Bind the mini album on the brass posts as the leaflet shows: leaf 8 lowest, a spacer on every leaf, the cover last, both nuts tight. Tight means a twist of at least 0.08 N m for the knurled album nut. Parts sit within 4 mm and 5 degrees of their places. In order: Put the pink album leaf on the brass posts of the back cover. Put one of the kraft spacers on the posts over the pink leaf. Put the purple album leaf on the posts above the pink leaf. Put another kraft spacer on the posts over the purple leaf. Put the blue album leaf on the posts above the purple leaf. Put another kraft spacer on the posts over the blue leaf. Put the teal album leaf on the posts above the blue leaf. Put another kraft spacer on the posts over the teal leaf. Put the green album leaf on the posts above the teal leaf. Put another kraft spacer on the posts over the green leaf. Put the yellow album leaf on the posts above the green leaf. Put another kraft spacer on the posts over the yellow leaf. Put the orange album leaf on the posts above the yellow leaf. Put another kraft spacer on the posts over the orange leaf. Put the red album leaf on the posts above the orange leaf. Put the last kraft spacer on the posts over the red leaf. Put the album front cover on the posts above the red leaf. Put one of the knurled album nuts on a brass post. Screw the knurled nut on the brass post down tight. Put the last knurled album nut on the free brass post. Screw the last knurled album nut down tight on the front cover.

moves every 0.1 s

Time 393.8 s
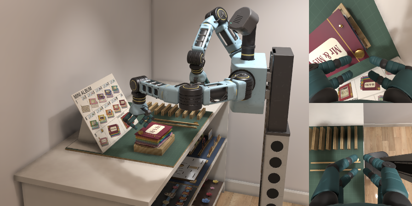C519 R553671779517588545593500464011t519487630i519514631m481514631r481486631e576582811 L475695707495600508422501437032t519524609i519476609m481476609r481524609e530638647

L495499494500427500500
L497499492500427500500
L499499492500431500500
L501500493500439500500
L502499494500452500500
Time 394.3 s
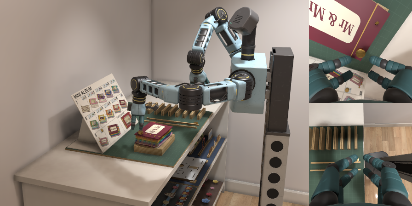C519 R553671779517588545593500464011t519487630i519514631m481514631r481486631e576582811 L473695703491600500511501401032t519524609i519476609m481476609r481524609e530638647

L502499497500471500500
hold
hold
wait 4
L502500500
Le499498501
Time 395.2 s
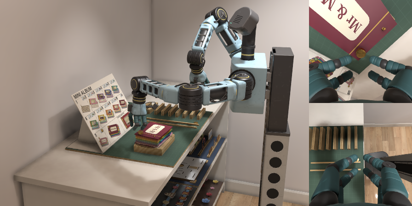C519 R553671779517588545593500464011t519487630i519514631m481514631r481486631e576582811 L473695702491600498528501404032t519524609i519476609m481476609r481524609e530638647

hold
hold
hold
hold
L501503501t500499500i500501500m500501500r500499500
L501508500t500496498i500506497m500505497r500494497
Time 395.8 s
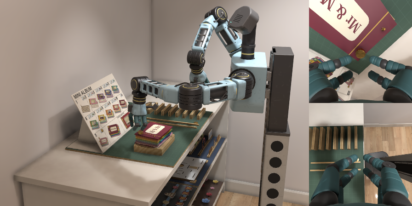C519 R553671779517588545593500464011t519487630i519514631m481514631r481486631e575581811 L474695702491600498528501404032t519524609i519476609m481476609r481524609e530637647

L501512500t500498499i500503499m500503499r500497499
L501512500t500495498i500507497m500507497r500493497
L502510500t500501502i500499502m500499502r500501502
L502507501m500498502r500502502
L502505501t500502501i500497502r500503502
